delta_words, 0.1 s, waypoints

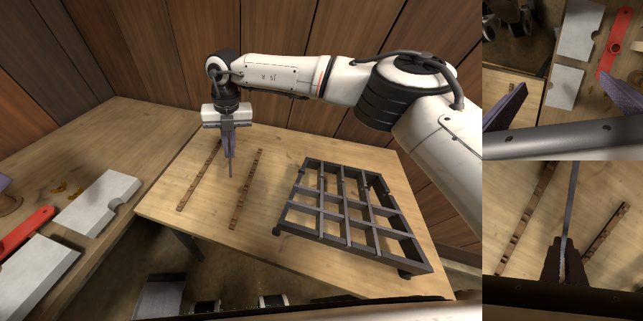R -37 387 382, 0 100 0, 100 0 8, 8. L -405 188 124, 0 100 0, -100 0 -7, 128. Base. Head -4 48. Camera 465, 0 74 67, 100 0 0

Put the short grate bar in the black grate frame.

R right 98 up 37 near 33 ccw 19 close 8 L right 1 B500500500 E501500
